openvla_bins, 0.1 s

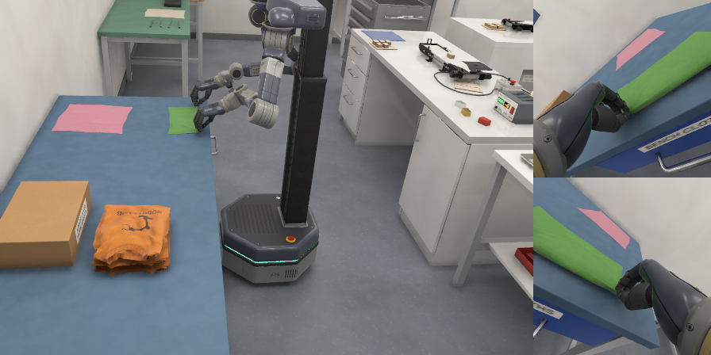R -324 -347 2264, -40 80 44, -91 -27 -32, 0, tips 14 47 121, 21 55 125, 4 54 124, -13 51 122, -28 52 109. L -281 -214 2059, -39 81 43, 91 27 32, 0, tips 18 -44 123, 22 -57 126, 5 -52 124, -12 -50 122, -28 -51 109. Base. Camera 1727, 7 -85 -52

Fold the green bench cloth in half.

129 129 129 128 128 128 0 128 128 128 128 128 128 128 128 128 128 128 128 128 128 128 126 127 128 128 127 131 0 128 128 128 128 128 128 128 128 128 128 128 128 128 128 128 128 128 128
